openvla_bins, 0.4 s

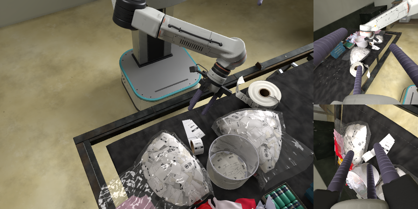R 147 11 1124, -48 79 39, -25 -55 80, 58. L 367 -432 1122, -37 86 -35, -93 -30 23, 116. Camera 1076, 0 -57 -82

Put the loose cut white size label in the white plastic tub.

140 157 159 141 159 156 128 128 128 128 128 128 128 255
